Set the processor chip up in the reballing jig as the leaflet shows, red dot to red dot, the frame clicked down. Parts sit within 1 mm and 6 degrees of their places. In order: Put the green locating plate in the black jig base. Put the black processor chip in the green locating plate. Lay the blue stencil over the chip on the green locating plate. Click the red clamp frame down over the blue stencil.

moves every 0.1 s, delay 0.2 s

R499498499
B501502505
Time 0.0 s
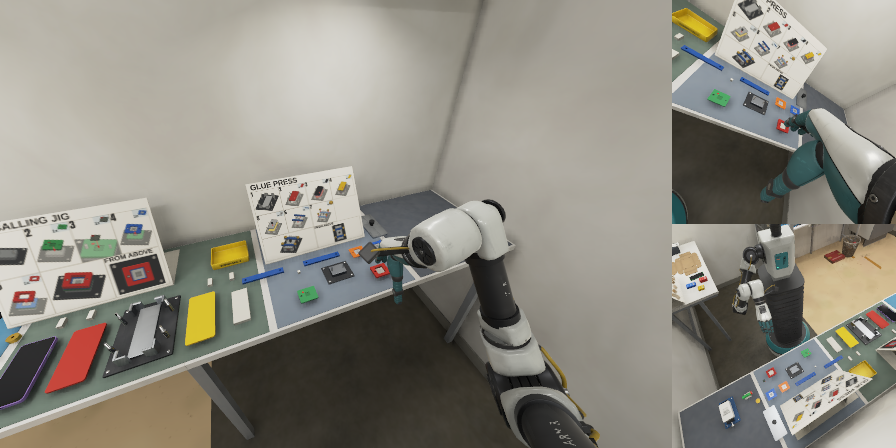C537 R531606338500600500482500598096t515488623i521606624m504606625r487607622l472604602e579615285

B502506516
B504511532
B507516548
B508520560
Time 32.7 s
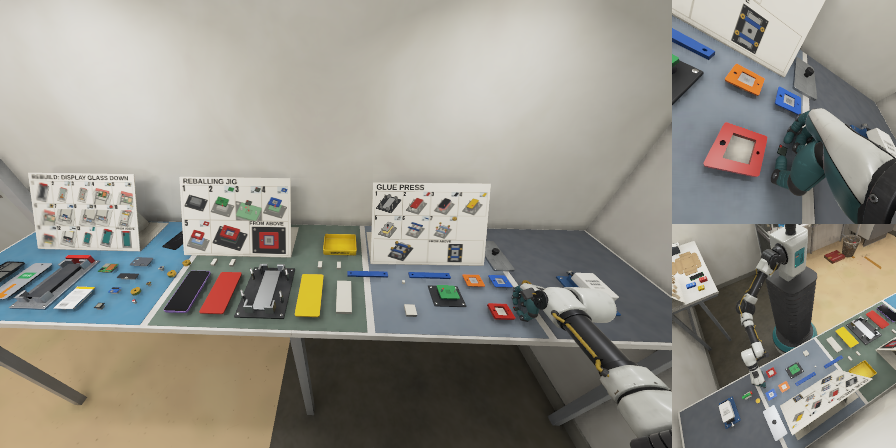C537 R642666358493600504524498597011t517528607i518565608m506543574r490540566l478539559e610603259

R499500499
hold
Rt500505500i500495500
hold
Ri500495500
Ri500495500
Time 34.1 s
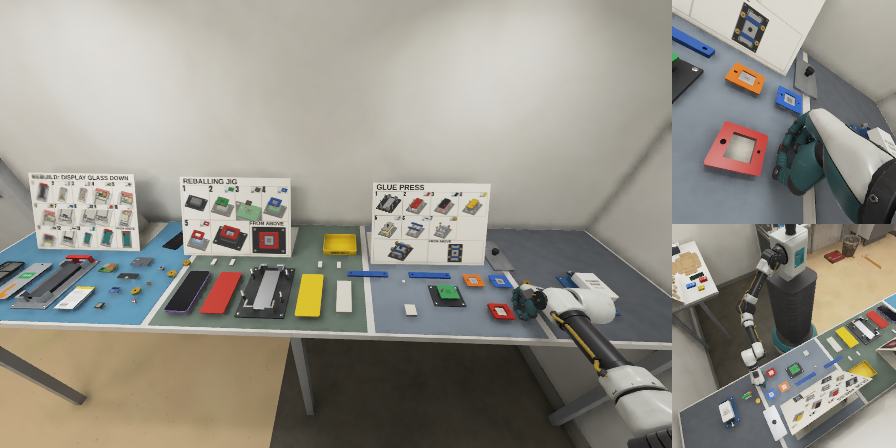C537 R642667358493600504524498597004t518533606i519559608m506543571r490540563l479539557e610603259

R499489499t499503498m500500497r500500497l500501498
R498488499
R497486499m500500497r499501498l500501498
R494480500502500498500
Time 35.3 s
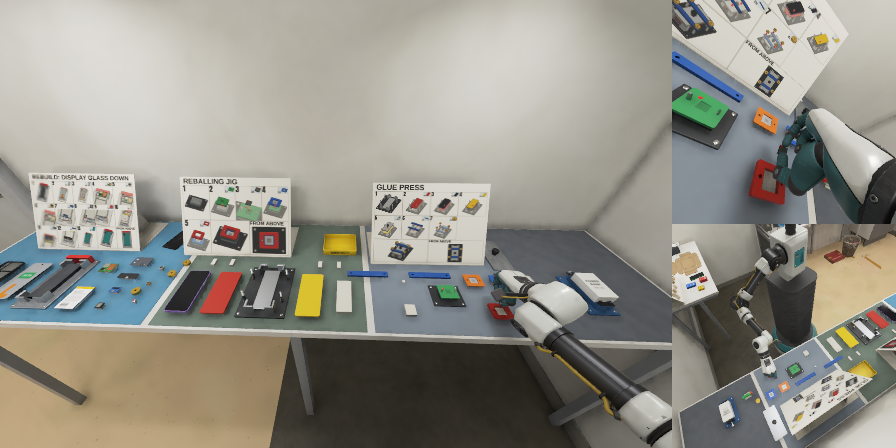C537 R621652362509597523514476596004t517533606i519559608m506544564r490542558l478542552e615599248

R450501514489495504500
R455504513486494505500
R464507511486495505500
R475509507488497504500
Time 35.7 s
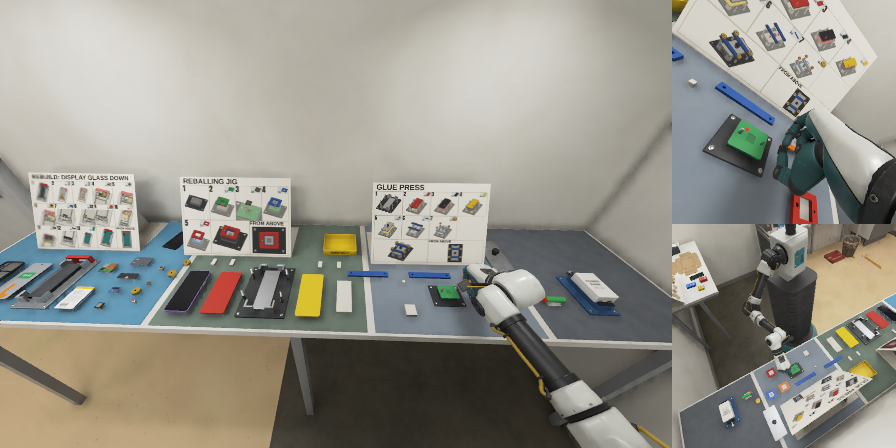C537 R603652366506598517508483598004t517533606i519559608m506544564r490542558l478542552e602615254

R486508503492498502500
R494503501
hold
hold
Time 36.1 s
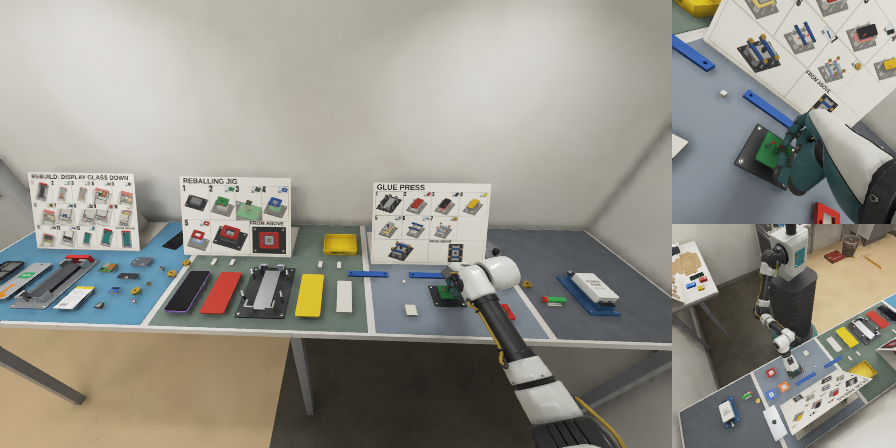C537 R592656369500600500504500600004t517533606i519559608m506544564r490542558l478542552e590621265

hold
R499498499
R499499499
R500502499
R500505500500499500500
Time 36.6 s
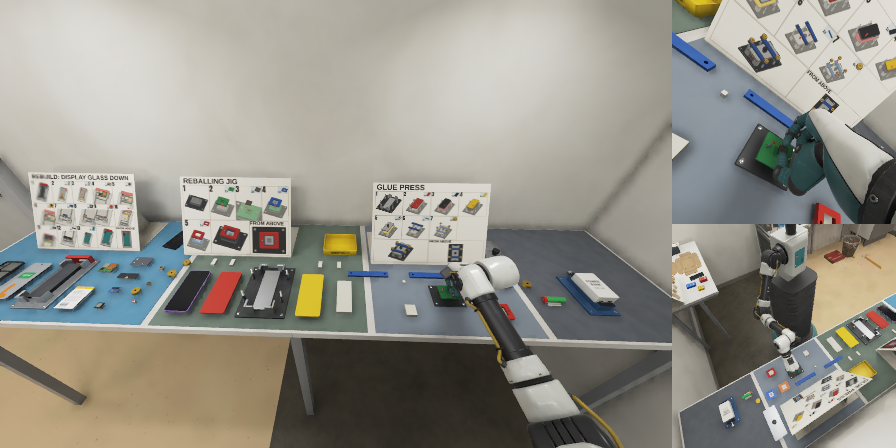C537 R592656369500600500503500600004t517533606i519559608m506544564r490542558l478542552e589621266

R500507501500498500500
R500506501
R499505500
R499503499
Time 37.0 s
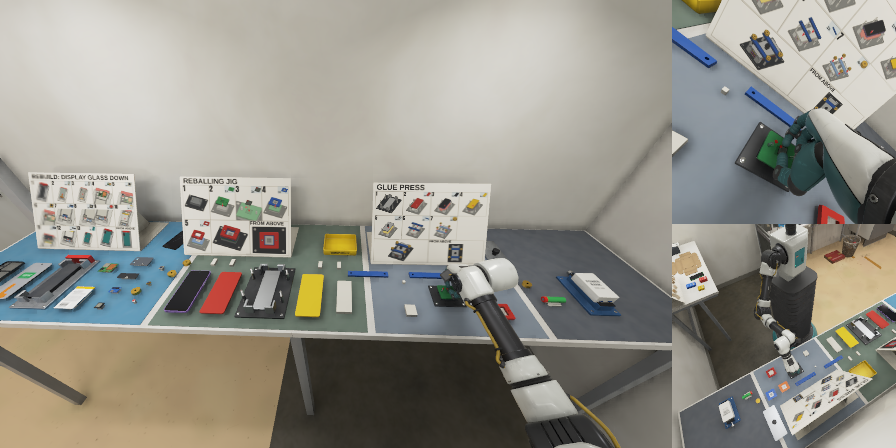C537 R592659370500600500502500600004t517533606i519559608m506544564r490542558l478542552e589621266

hold
hold
Rt500502498i500497499
Rt500501500i500499500
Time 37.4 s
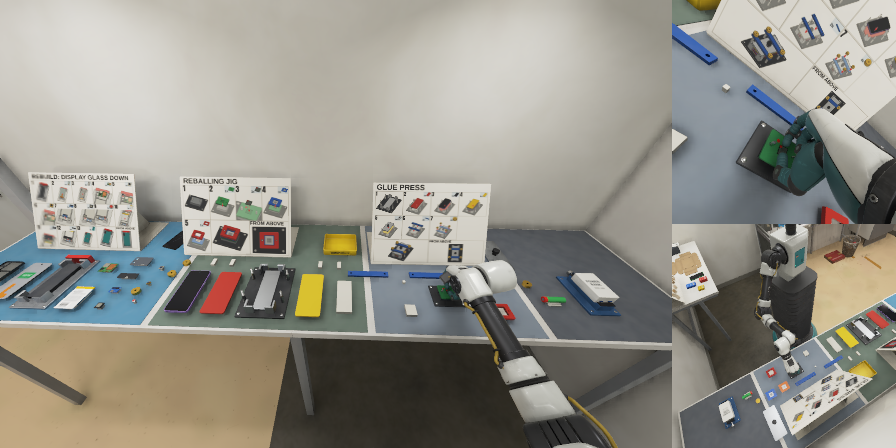C537 R592661370500600500501500600004t517533606i519559608m506544564r490542558l478542552e588622266

Rt500499500i500501500
Rt500496501i500503500
Rt500496500i500504500
Rt500496501
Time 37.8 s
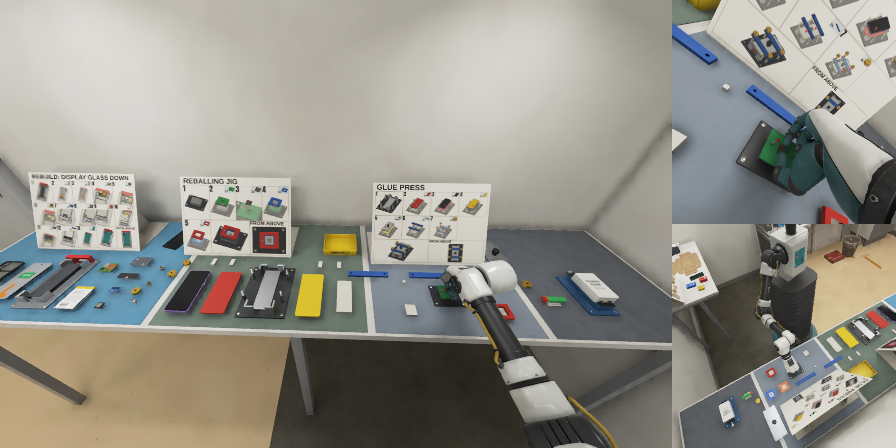C537 R592661370500600500501500600005t517532607i519559607m506544564r490542558l478542552e588622266

Rt500498500
Ri500502500
hold
R499499498t500499500
R499499496500501500500i499501501
R499498495
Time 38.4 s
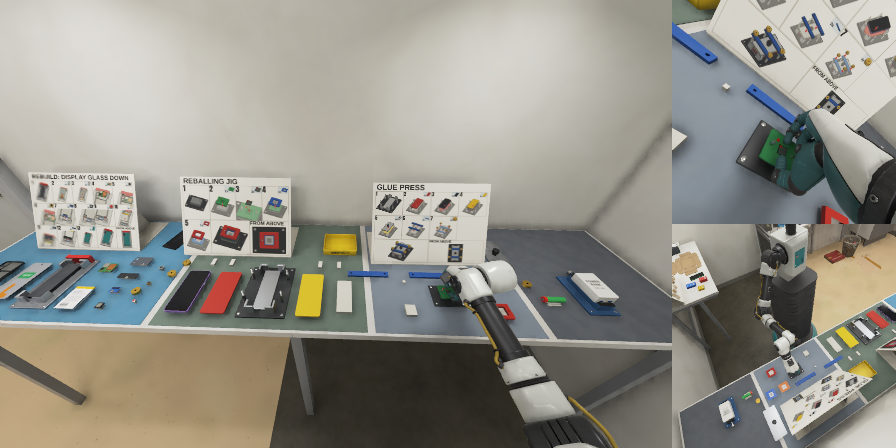C537 R592661370500600500501500600010t517529606i519563607m506544564r490542558l478542552e588622266

R499498495
R499499496t500501500
hold
Ri500499500
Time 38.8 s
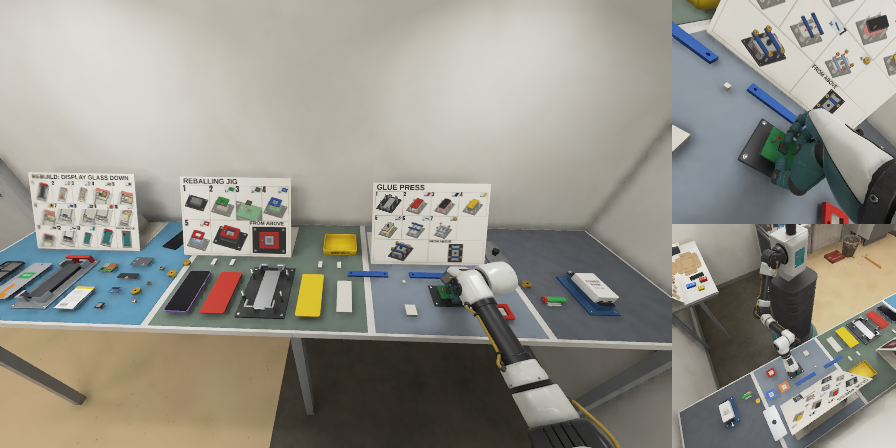C537 R592661368500600500502500600011t517528606i518564608m506544564r490542558l478542552e589622265

R500499499t500501500
R501499501
R504499503i501498500
R507499503
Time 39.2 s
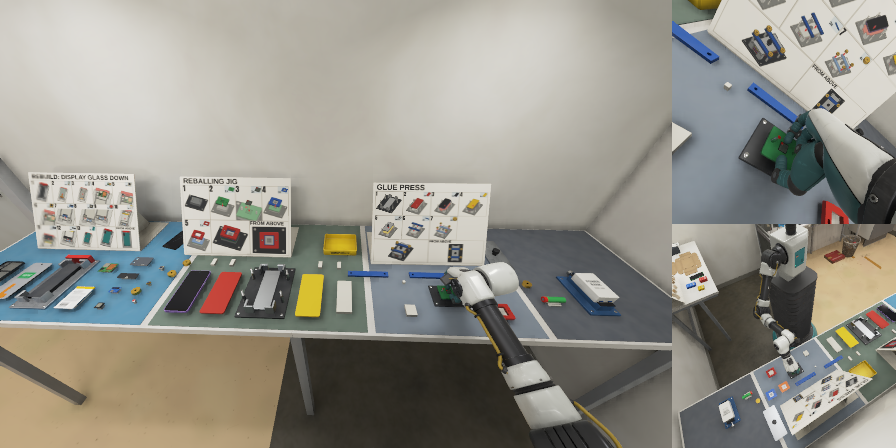C537 R592661368500600500502500600010t518529606i518564608m506544564r490542558l478542552e589622264

R509498501
R507498497
R503499494i500501501
R499499493
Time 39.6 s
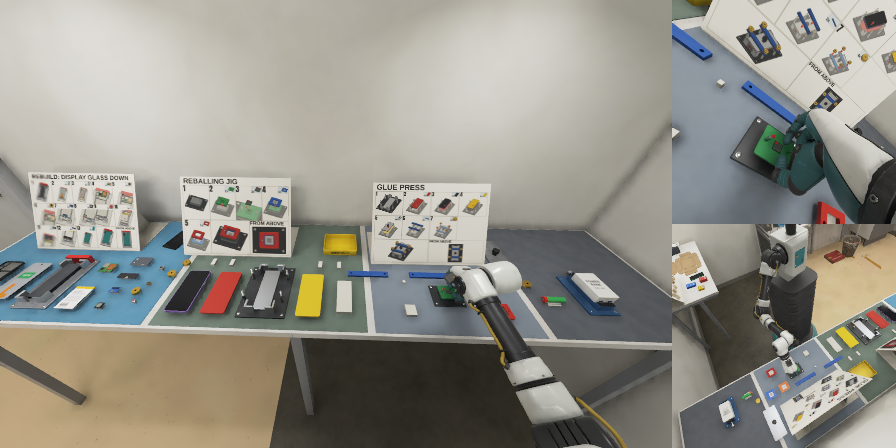C537 R595661369500600500502500600009t518530606i519562607m506544564r490542558l478542552e590621265

R498499494
R497499495
R497499497
R496499498
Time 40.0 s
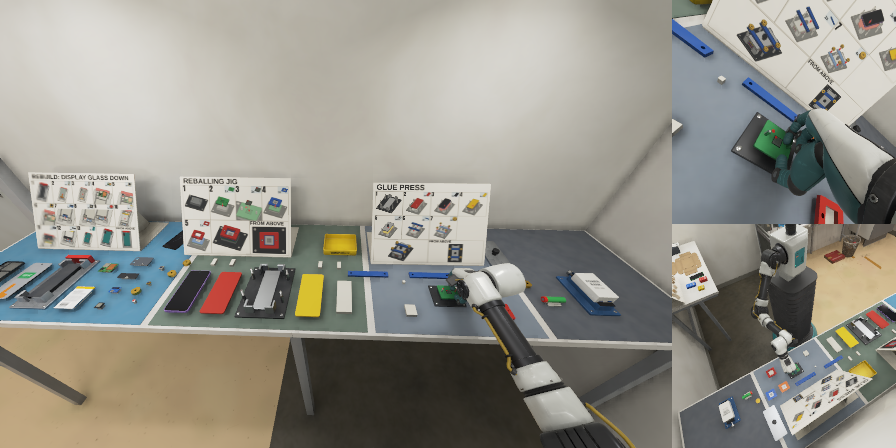C537 R595661367500600500502500600009t517530606i519562608m506544564r490542558l478542552e592620263

R496499498i499501500
R496499498
R496499499
hold
